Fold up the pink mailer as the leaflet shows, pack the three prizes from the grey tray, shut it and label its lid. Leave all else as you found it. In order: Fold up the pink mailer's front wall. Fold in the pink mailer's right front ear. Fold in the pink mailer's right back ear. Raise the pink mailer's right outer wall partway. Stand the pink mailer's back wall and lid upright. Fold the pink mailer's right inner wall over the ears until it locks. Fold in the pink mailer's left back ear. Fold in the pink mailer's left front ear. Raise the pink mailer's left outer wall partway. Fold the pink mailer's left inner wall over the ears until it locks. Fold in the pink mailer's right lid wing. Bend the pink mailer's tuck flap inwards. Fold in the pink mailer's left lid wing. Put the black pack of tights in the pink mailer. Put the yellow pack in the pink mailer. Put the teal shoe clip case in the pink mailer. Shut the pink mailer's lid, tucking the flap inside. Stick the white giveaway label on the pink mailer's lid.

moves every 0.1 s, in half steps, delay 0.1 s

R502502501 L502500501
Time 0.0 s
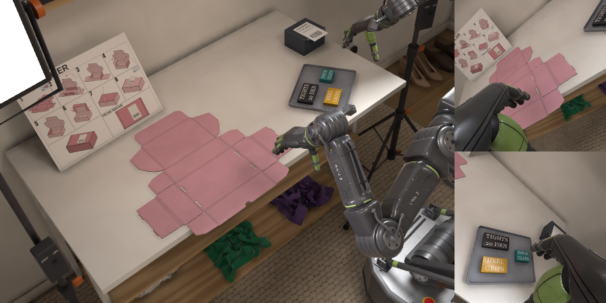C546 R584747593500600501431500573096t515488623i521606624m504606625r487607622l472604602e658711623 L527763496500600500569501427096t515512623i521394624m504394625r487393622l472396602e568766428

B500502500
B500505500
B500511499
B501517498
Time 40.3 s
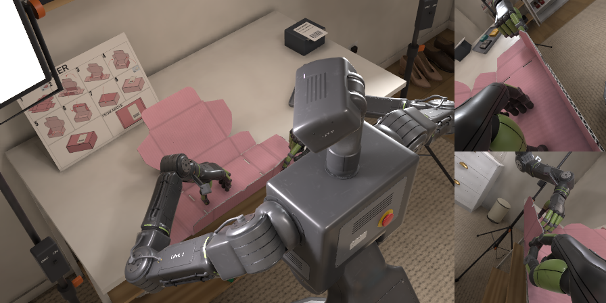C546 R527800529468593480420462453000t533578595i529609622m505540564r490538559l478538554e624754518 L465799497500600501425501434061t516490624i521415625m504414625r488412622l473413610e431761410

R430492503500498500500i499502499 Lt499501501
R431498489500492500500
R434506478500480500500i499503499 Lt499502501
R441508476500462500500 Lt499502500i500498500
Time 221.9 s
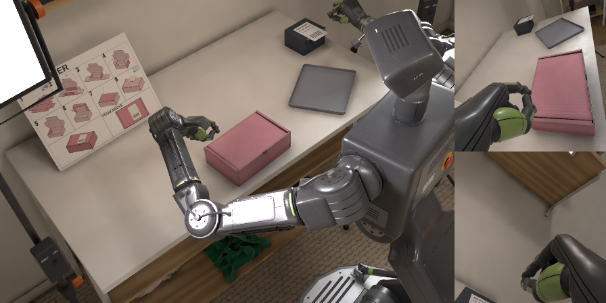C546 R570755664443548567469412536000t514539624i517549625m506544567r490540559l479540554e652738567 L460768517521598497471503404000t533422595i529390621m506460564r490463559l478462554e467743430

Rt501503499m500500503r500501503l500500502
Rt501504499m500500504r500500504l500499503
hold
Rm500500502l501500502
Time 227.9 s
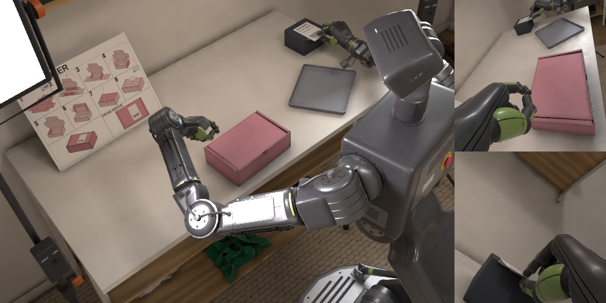C546 R563782673442547567469412535000t515537624i516553626m506544574r491540566l479540559e626752571 L460768517521598497471503404000t533422595i529390621m506460564r490463559l478462554e467743430

R500484500m500500497r500500497
R499456502m500500497r500500497l501501498
R501438498m500500497l500500498
R507434490t500508498m500500497r500500497l500500498
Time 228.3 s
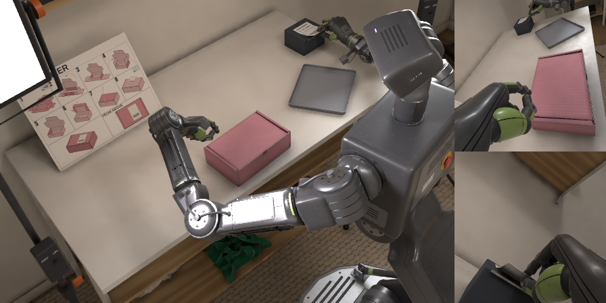C546 R562776673442547567469412535000t516539623i517550625m506544570r491540562l479540556e628750571 L460768517521598497471503404000t533422595i529390621m506460564r490463559l478462554e467743430

R514436485m500500497r499500497l500500498
R516440482m500500497l500501498
R519442477m500500497r500501498l500501498e554470491
R522446474e553468489
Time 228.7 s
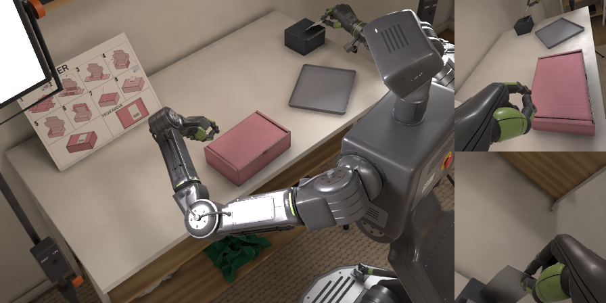C546 R565762670443547567469412535000t515540623i517550625m506544566r490540559l479541553e640745570 L460768517521598497471503404000t533422595i529390621m506460564r490463559l478462554e467743430

R517462480t501508497m500501498r500501498l500501498e536478492
Re514490498
R500498497
Rm500500499r500502499
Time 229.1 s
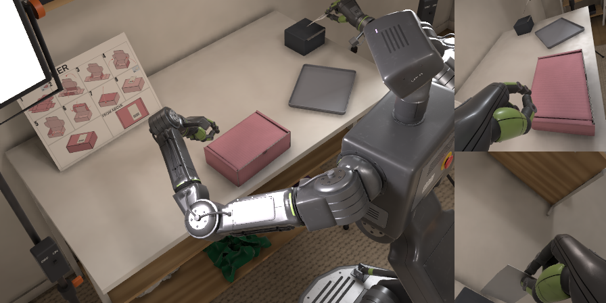C546 R568756667443547567469412536000t515540623i517550625m506545563r490541556l478542551e648740569 L460768517521598497471503404000t533422595i529390621m506460564r490463559l478462554e467743430

hold
R485500466 L501500498
R464500424 L500500500
R452498397e534524468 L500500500
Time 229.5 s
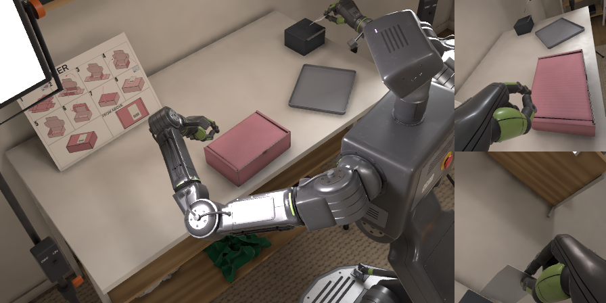C546 R565756662442547567469412535000t515540623i517550625m506545563r490543556l478542551e649741568 L460768518521598497471503404000t533422595i529390621m506460564r490463559l478462554e467743430

R448496392502500501500e527504480
R447496393e519490492 L500502500
R446500395
R444500394500498500500
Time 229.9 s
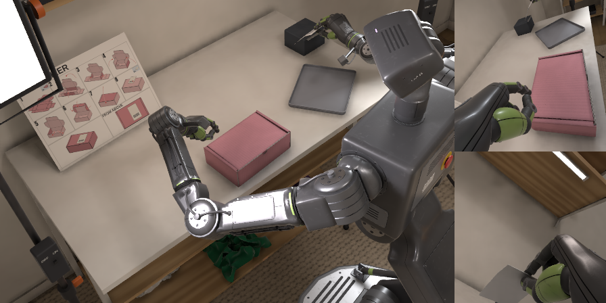C546 R554755639442546567470411535000t515540623i517550625m506545563r490543556l478542551e655743563 L460768518521598497471503404000t533422595i529390621m506460564r490463559l478462554e467743431

R445500392
R447498393
R446500395
R444500394500498500500
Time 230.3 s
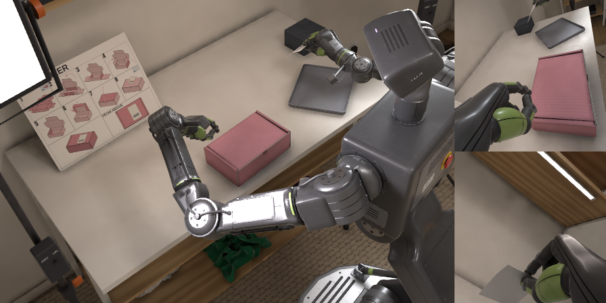C546 R542755615442547566469412535000t515540623i517550625m506545563r490543556l478542551e653746563 L460768518521598497471503404000t533422595i529390621m506460564r490463559l478462554e467743431

R445498392
R447498393
R447500393500498500500
R444500394
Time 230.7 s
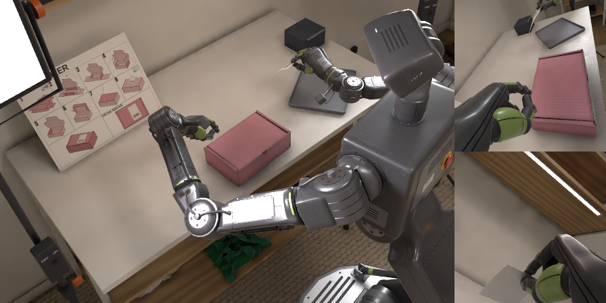C546 R530755592441547566469412535000t515540623i517550625m506545563r490543556l478542551e644758560 L460768518521598497471503404000t533422595i529390621m506460564r490463559l478462554e467743431

R444500394
R447500393500498500500
R447500393
R447500393
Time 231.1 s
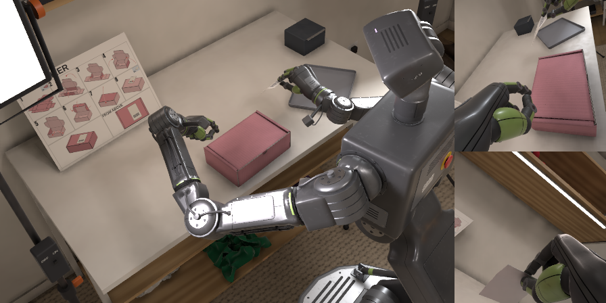C546 R518755568440547565469412535000t515540623i517550625m506545563r490543556l478542551e628773553 L460768518521598497471503404000t533422595i529390621m506460564r490463559l478462554e467743431

R447500393
R447500393500498500500
R446502395
R456518428
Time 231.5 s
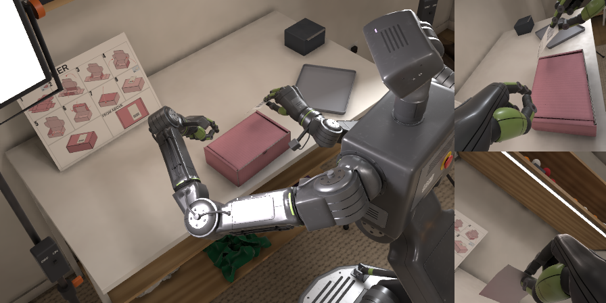C546 R506754545440547565469412534000t515540623i517550625m506545563r490543556l478542551e608784539 L460768518521598497471503404000t533422595i529390621m506460564r490463559l478462554e467743431

R470540473
R484540498498498499500
hold
R502506501
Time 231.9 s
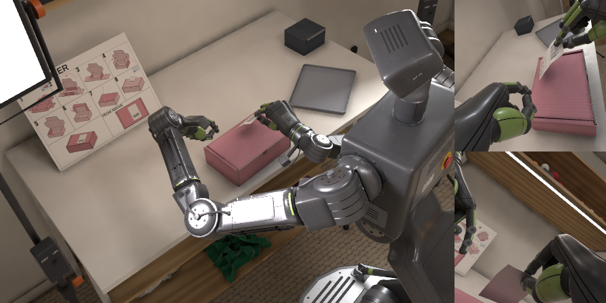C546 R500761539440547565468412535000t515540623i517550625m506545563r490543556l478542551e601786532 L460768518521598497471503404000t533422595i529390621m506460564r490463559l478462554e467743431

hold
hold
hold
hold
R502500501
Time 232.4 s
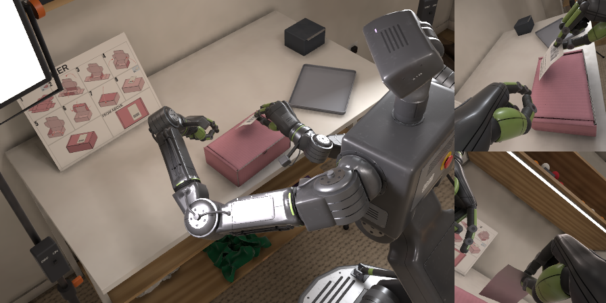C546 R500761539440547564468412535000t515540623i517550625m506545563r490543556l478542551e601786532 L460768518521598497471503404000t533422595i529390621m506460564r490463559l478462554e467743431

hold
hold
R496514492
R490528483
R496538482
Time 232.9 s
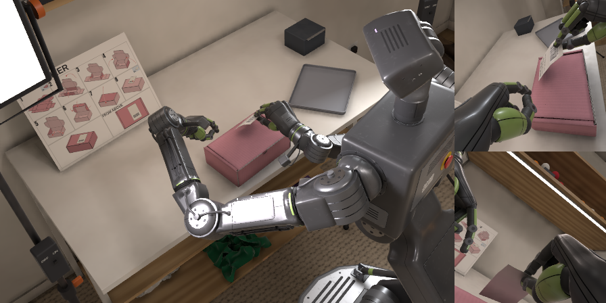C546 R499763538440547564468412535000t515540623i517550625m506545563r490543556l478542551e601787531 L460768518521598497471503404000t533422595i529390621m506460564r490463559l478462554e467743431

R508542486 L506502502
R515544486 L527510520
R516544485e518506496 L550520540
R514538488e513504500 L560524547
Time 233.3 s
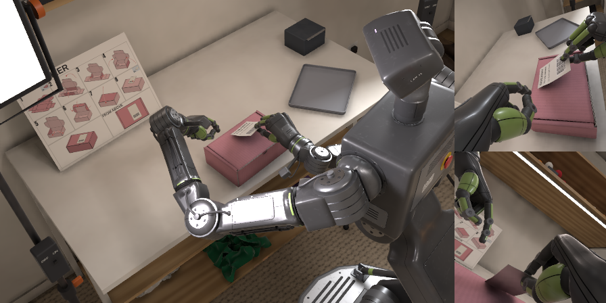C546 R500770535440547564468412535000t515540623i517550625m506545563r490543556l478542551e604788529 L462769520521598497471504404000t533422595i529390621m506460564r490463559l478462554e468744432

R510528490 L558528546
R508514493t502507498r499501500 L550538540
L541552533
R501502498 L529552524
